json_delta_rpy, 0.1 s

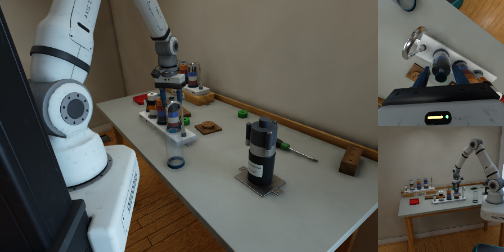R 474 -223 137, 0 1 -100, 42 91 1, 57. Base. Camera -412 -259 465, 90 -3 -44, -6 -100 -6

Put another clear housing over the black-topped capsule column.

{"arm": {"position": {"x": -0.3, "y": 0.2, "z": -1.3}, "grip": 0.48}}
